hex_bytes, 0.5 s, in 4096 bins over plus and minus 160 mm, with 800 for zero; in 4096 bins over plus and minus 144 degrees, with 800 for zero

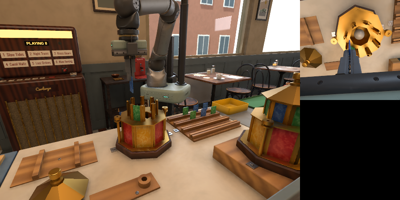R -70 97 550, 0 100 1, 92 0 38, 2. Base. Camera 362, -1 32 95, 100 2 0

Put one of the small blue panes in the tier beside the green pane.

7B87619427FE7FF7DAFFF800800800
